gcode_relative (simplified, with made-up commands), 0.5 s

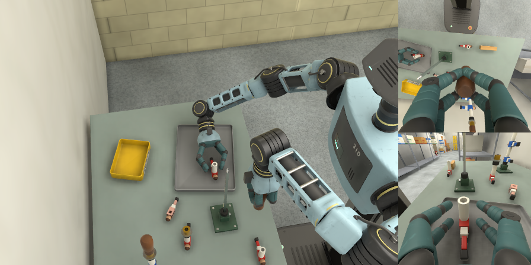R 430 -257 46, -1 94 -34, 100 1 0, 41, tips 18 -29 131, 19 29 131, -19 29 131, -19 -29 131. L 379 72 395, 0 0 -100, -7 100 0, 0, tips 21 3 127, 19 -8 130, -19 -5 128, -19 6 129. Base. Camera 615 596 1403, -9 -60 -80, -99 17 -1

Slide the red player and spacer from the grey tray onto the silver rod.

T1 G91 G1 X-0.1 Y-1.0 Z-4.6 A0.0 B0.0 C0.0 S39.2
T1 M100 (thumb) 0.0 3.1 0.0
T1 M100 (index) 0.0 -3.2 0.0
T1 M100 (middle) 0.0 -3.5 -0.8
T1 M100 (ring) 0.0 3.6 -0.3
